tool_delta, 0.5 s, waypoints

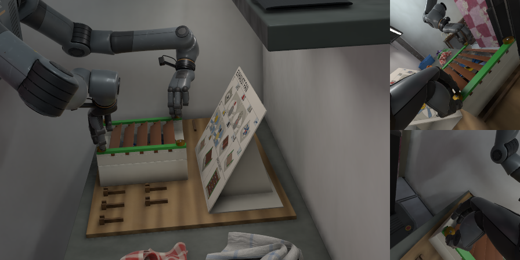R -297 600 1507, 1 100 1, -33 -1 94, 38, tips 17 19 123, 26 74 125, 6 73 125, -13 40 66. L -89 607 1745, -2 99 -15, 19 15 97, 16, tips 18 -31 123, 25 -66 125, 6 -61 123, -14 -43 56. Base. Camera 741, -2 36 93, 100 5 0

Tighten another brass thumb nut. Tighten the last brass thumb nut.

R517522501500500500499t500502500i500499499m500500500r500500500 L501499495500495462511t500506500i500496500m500494501r500501504 B500500500
